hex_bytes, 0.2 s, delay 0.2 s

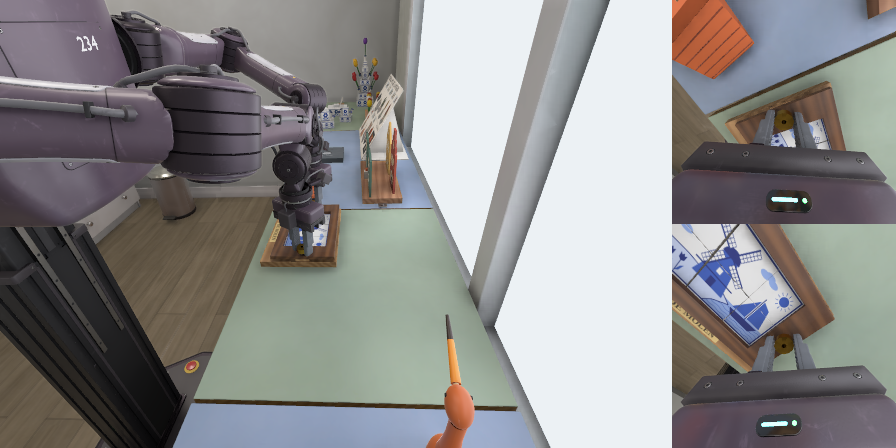R -96 437 581, 0 100 0, 81 0 -59, 26. L -84 438 790, 0 100 0, 86 0 -51, 27. Base. Camera 482, -2 54 84, 100 4 0

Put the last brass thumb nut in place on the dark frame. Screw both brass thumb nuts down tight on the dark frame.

8077FA8007F080E8ADDB18008008007FF7FCCA2D6B800800800
